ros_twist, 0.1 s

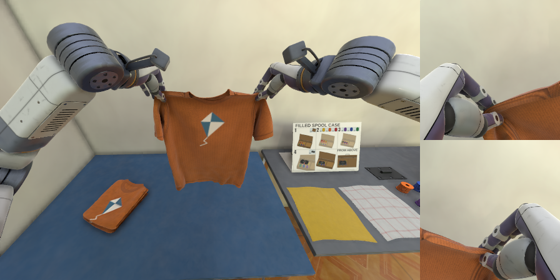R 579 -144 560, 46 40 -79, 87 -1 50, 0, tips 14 41 124, 22 51 126, 6 51 126, -12 47 122, -28 49 109. L 580 144 557, 49 -14 -86, -87 0 -50, 0, tips 17 -39 126, 20 -51 126, 8 -51 127, -13 -47 122, -28 -49 109. Base. Head 0 34. Camera 139 0 698, 82 0 -57, 0 -100 0

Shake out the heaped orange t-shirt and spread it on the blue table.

right_twist: {linear: {x: 0.096, y: 0.001, z: 0.407}, angular: {x: 0.00, y: 0.00, z: 0.00}}
right_gripper: {position: 0.000}
right_thumb: {thumb_x: 0.000, thumb_y: 0.000, thumb_z: 0.000}
right_index: {index_x: 0.000, index_y: 0.000, index_z: 0.000}
right_middle: {middle_x: 0.000, middle_y: 0.000, middle_z: 0.000}
right_ring: {ring_x: 0.000, ring_y: 0.000, ring_z: 0.000}
right_little: {little_x: 0.000, little_y: 0.000, little_z: 0.000}
left_twist: {linear: {x: 0.098, y: 0.002, z: 0.404}, angular: {x: 0.00, y: 0.00, z: 0.00}}
left_gripper: {position: 0.000}
left_thumb: {thumb_x: 0.000, thumb_y: 0.000, thumb_z: 0.000}
left_index: {index_x: 0.000, index_y: 0.000, index_z: 0.000}
left_middle: {middle_x: 0.000, middle_y: 0.000, middle_z: 0.000}
left_ring: {ring_x: 0.000, ring_y: 0.000, ring_z: 0.000}
left_little: {little_x: 0.000, little_y: 0.000, little_z: 0.000}
cmd_vel: {linear: {x: 0.000, y: 0.000}, angular: {z: 0.00}}
head: {pan: 0.00, tilt: 0.00}
